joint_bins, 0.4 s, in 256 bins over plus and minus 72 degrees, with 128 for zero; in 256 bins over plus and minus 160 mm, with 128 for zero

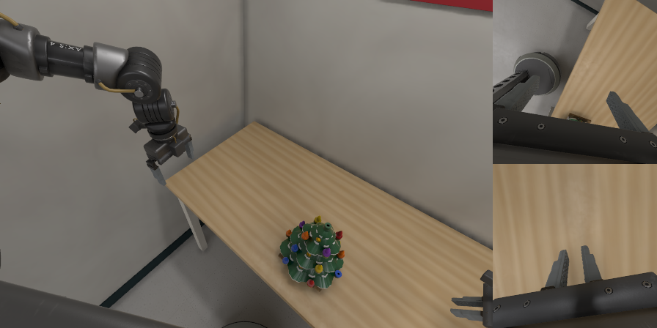R joints 49 82 -93 94 -35 8 35, 344 -535 114, 15 30 -94, 90 -44 0, 22. L joints 114 38 -126 110 -64 11 49, 501 300 338, 0 0 -100, 94 -34 0, 110. Torso joints 939. Base. Camera 128 15 813, 66 13 -74, 19 -98 0

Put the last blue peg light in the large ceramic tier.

115 128 125 96 142 155 119 58 128 128 128 128 128 128 128 255 128 128 128 128
